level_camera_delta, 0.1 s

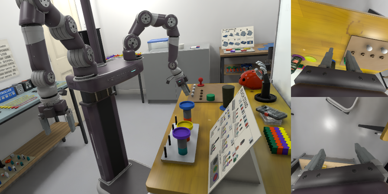R -405 382 713, 0 100 -1, 100 0 1, 94. L 228 528 1308, 38 92 -13, 31 1 95, 41. Base. Camera 1364, -5 37 93, 99 13 0

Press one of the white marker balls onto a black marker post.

R500500500 L523504549501499500500 B500500500
